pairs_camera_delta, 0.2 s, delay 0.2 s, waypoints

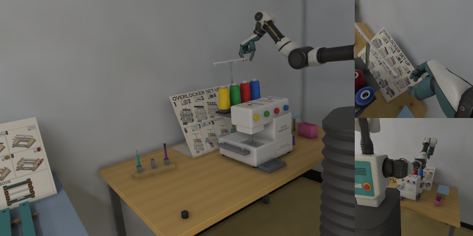R 396 -336 1486, 8 96 25, -84 -7 54, 20, tips 15 29 124, 24 64 125, 7 64 125, -10 41 66, -21 40 59. Base. Camera 1277, -10 -96 -25

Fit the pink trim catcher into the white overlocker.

position x=+56 y=+29 z=+20 rotation rx=-0.3 ry=-6.6 rz=-0.5 grip=+1 thumb thumb_x=+0 thumb_y=-1 thumb_z=+0 index index_x=+0 index_y=+1 index_z=+0 ring ring_x=+0 ring_y=+0 ring_z=+0 little little_x=+0 little_y=+0 little_z=+0 | base forward=+0 left=+0 turn_left=+0.0
